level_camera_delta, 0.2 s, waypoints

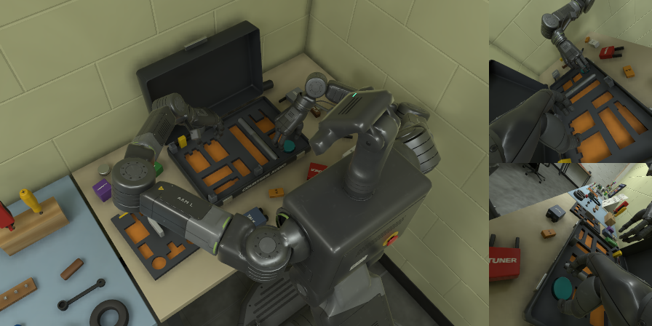R 149 1210 925, 0 100 0, -81 1 -59, 52, tips 15 12 124, 24 80 125, 6 80 125, -10 41 62, -22 40 56. L -111 1120 869, 0 100 -1, -81 -1 -58, 44, tips 15 -17 125, 24 -76 125, 6 -76 125, -10 -40 66, -22 -40 59. Base. Camera 1268, 0 82 57, 100 0 0

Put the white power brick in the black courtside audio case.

R500499500500500500500t500500500i500500500m500500500r500500503l501499503 L500500500500500500499t500500500i500500500r500500500l500500499 B500500500
